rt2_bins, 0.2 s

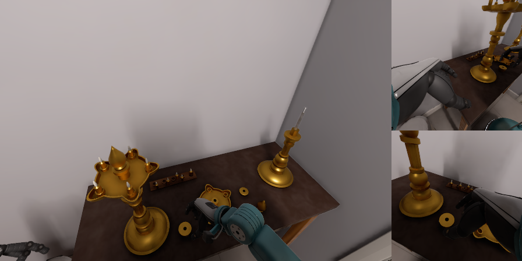R 382 -86 68, 0 50 -86, 100 0 0, 43, tips 15 7 125, 15 87 126, 7 43 74. L 362 315 149, -18 -65 -74, -96 26 0, 48, tips 15 -4 125, 15 -90 126, 6 -44 74. Base. Head -18 38. Camera 145 -27 651, 75 -24 -62, -31 -95 0

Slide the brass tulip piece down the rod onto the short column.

0 130 133 118 127 128 129 155 128 131 128 128 125 128 128 128 128 128 128 128 128 128 128 128 128 128 128 128 128 128 128 128 128 128 128 128 128 128
